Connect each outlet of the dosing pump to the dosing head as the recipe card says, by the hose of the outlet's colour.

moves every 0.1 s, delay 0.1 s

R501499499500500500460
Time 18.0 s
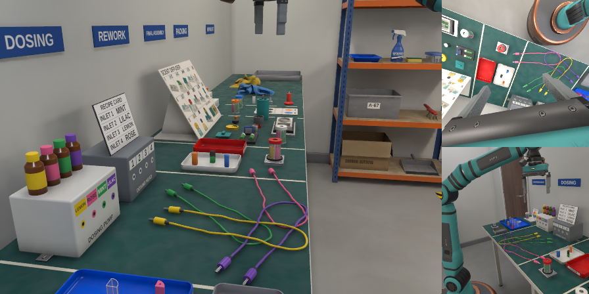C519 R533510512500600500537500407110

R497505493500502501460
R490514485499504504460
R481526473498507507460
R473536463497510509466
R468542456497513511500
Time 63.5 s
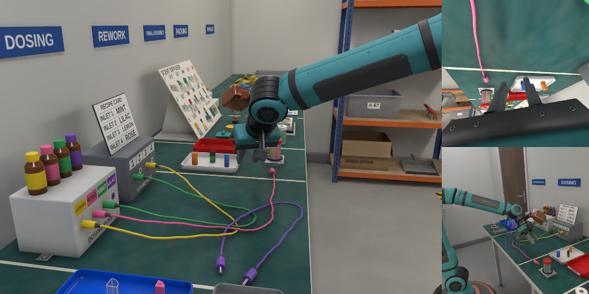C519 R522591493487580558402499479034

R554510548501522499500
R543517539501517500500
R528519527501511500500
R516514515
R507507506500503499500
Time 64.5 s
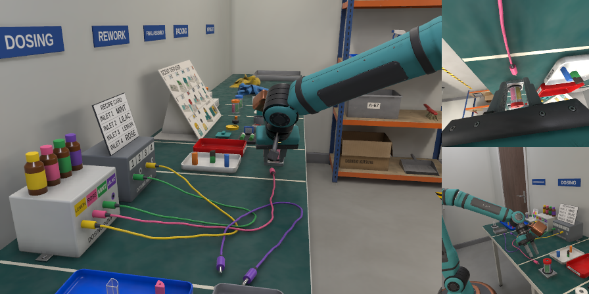C519 R538598508501580560400500501034

R501520501
R501524503
R501522504
R502518504
hold
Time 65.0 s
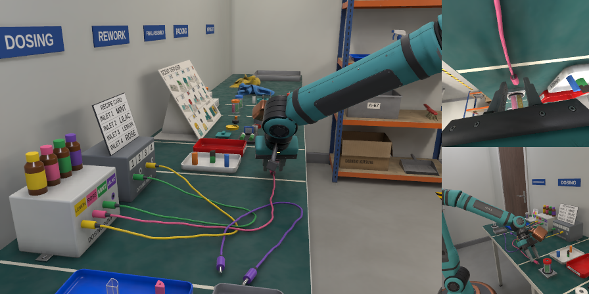C519 R538605509502580560400500502034

R501504501
hold
hold
R501499500
hold
R501499500500500500466
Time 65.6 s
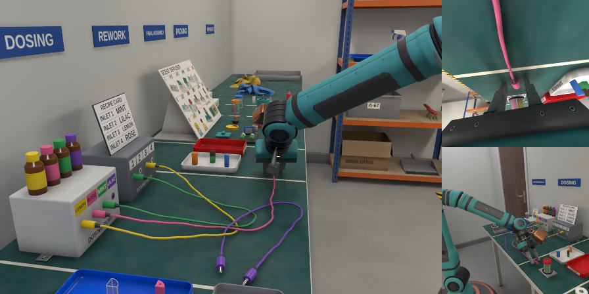C519 R538607510502580560400500502034

hold
hold
hold
R501497499
R499485499500499500500
R496471499500497500500
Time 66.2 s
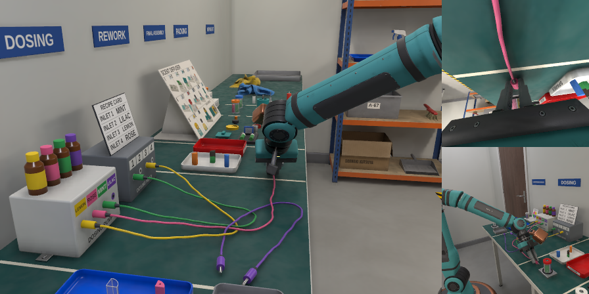C519 R538607510502580560400501502013

R485457497500491500500
R474451496500485500500
R464454494500480501500
R458463493500477501500
R455473493500476501500
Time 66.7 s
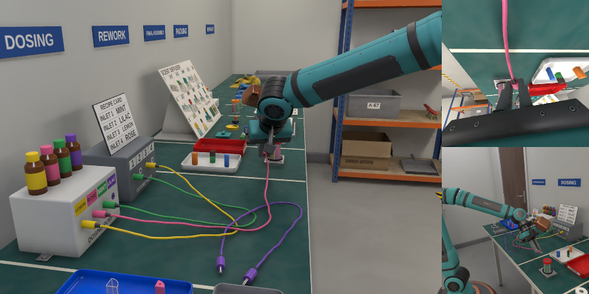C519 R530592509493580559401501486013

R454479492500475501500
R454484493500475501500
R454488492500475501500
R454490492500475501500
R454493492500475501500
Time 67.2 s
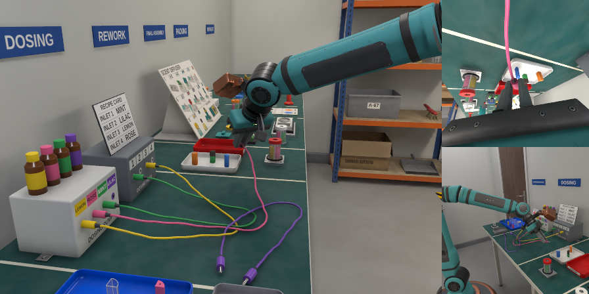C519 R512585506474580553411501455013

R454495492500474501500
R454497492500474501500
R456499492500474501500
R457500492500475501500
R458502492500475501500
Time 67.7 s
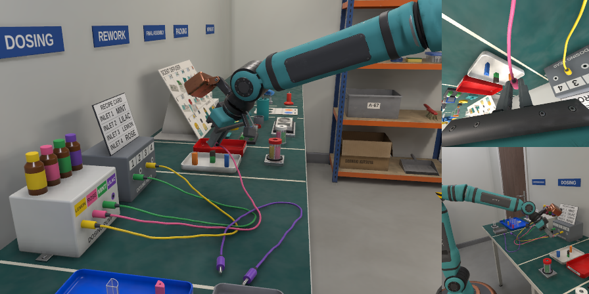C519 R492584502456580540434501425013

R458503491499475501500
R458505491499475501500
R458507492499475501500
R456512492500475501500
R456517493500476501500
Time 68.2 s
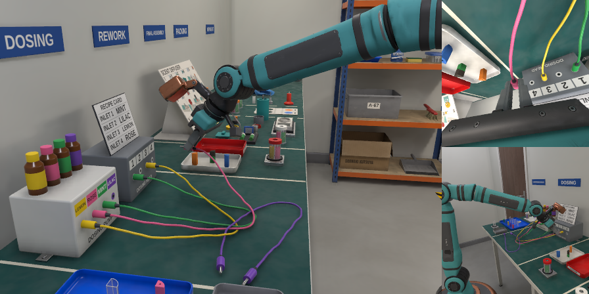C519 R477586500446580524460500409013

R460522495500480501500
R467524497499486501500
R479517499
R490509499
hold
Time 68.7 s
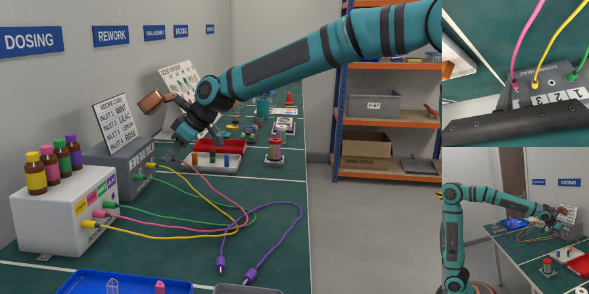C519 R462594498441580511481500402013

R501499499500499500500
hold
R501499500
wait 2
R496498501
R492498503501501500500
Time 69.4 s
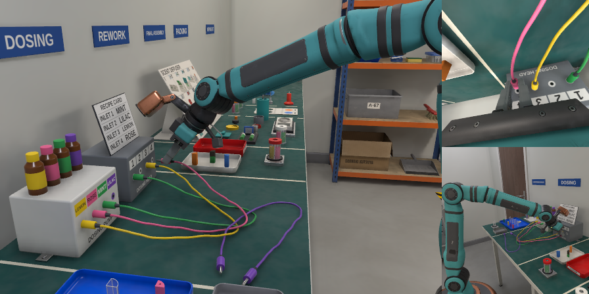C519 R462594498441580511482500402013

R487499504
R484499504
R483499503
R483498503
R483498503
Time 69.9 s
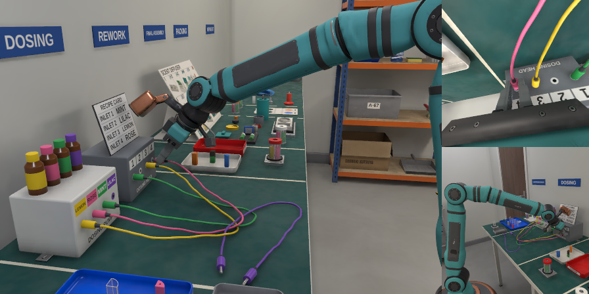C519 R457594499442580511481500402013

R484498503
R485499503
R487499503
R497499501
R502499500
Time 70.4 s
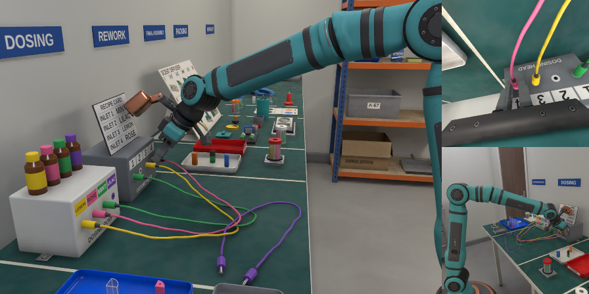C519 R455594500443582511481500402013

R503499500
hold
hold
hold
R502499500500500501521
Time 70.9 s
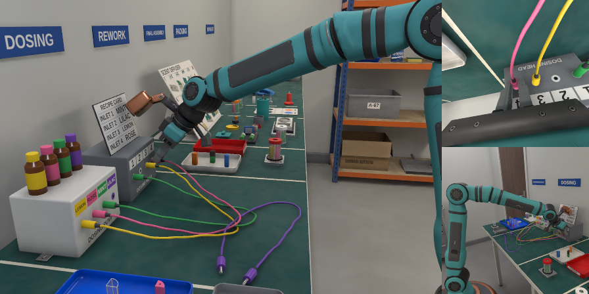C519 R455594500442580511481500402013

hold
hold
R501498499
R504492496500499501500
R510481491500497501500
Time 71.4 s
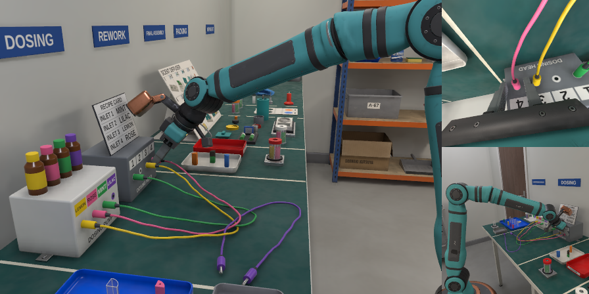C519 R455595500441580511481500402034

R517472482501492500500
R524469469501485500500
R526474459501479500500
R526482453500476500500
R525488451500475500500
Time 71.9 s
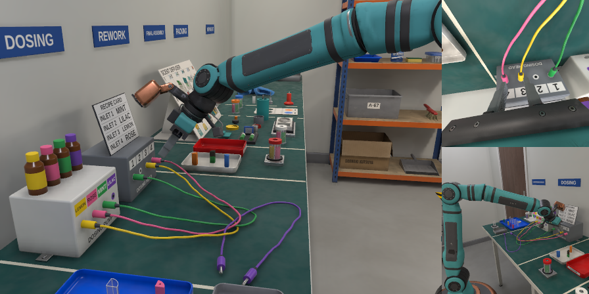C519 R462586490440580503497501400034

R524493450499475500500
R523496450499474500500
R523497450499474500500
R523498450499474500500
R523498450500474500500
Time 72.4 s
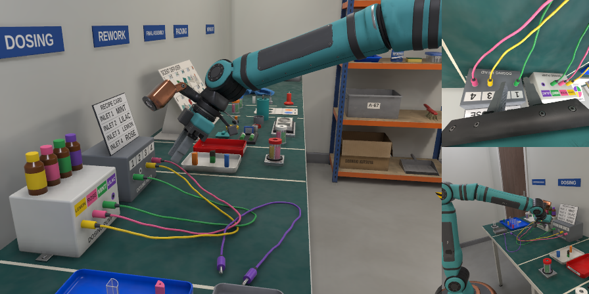C519 R471584471443580483531501405034

R524499450500474500500
R523499451500474500500
R523500451499474500500
R523500451499474500500
R523501451499474500500
